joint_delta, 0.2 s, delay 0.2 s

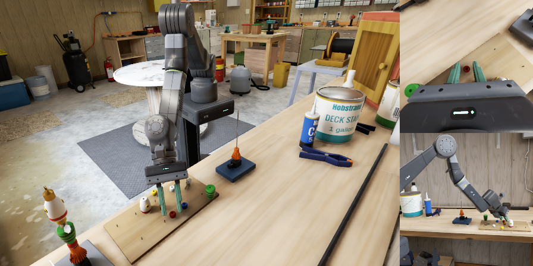R joints 47 66 75 -90 -16 -109, 616 -506 36, 62 -25 -74, -38 -93 0, 30. Torso joints 422. Camera 1022 -670 495, -74 48 -48, 56 82 -4

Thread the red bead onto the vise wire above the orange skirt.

R498505499514501487500
